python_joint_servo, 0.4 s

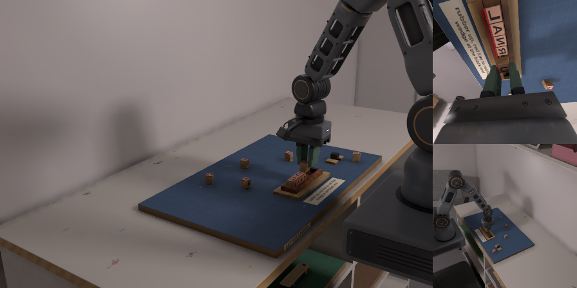R joints 14 19 131 1 30 -104, 388 -79 80, 1 0 -100, 100 0 1, 19. Torso joints 493. Base. Camera -130 997 546, 57 -75 -33, -81 -59 -3
arm.servo_j([0.239, 0.330, 2.285, 0.010, 0.519, -1.819])
arm.gripper.move(0.019)
torso.move(0.493)
base.move(0.000, 0.000, 0.000)

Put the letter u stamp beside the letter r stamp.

arm.servo_j([0.241, 0.353, 2.289, 0.010, 0.491, -1.821])
arm.gripper.move(0.000)
